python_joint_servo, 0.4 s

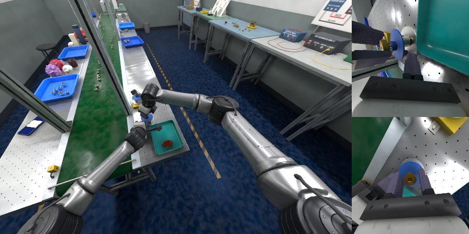R joints 76 32 -76 74 -107 72 11, 689 -191 79, 31 18 -93, 49 -87 -1, 38. L joints 69 4 -87 72 -154 43 -35, 651 -147 32, 68 -47 -56, -46 32 -83, 0. Torso joints 205. Base. Head -38 50. Camera 221 -48 590, 51 -40 -77, -62 -79 0
right.servo_j([1.327, 0.562, -1.321, 1.291, -1.862, 1.259, 0.192])
right.gripper.move(0.038)
left.servo_j([1.196, 0.062, -1.514, 1.263, -2.687, 0.754, -0.611])
left.gripper.move(0.000)
torso.move(0.205)
base.move(0.000, 0.000, 0.000)
head.move(-0.665, 0.874)

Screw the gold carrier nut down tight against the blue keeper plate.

right.servo_j([1.423, 0.375, -1.417, 0.959, -1.733, 1.575, -0.336])
left.servo_j([1.195, 0.060, -1.514, 1.263, -2.688, 0.754, -0.610])
head.move(-0.664, 0.874)
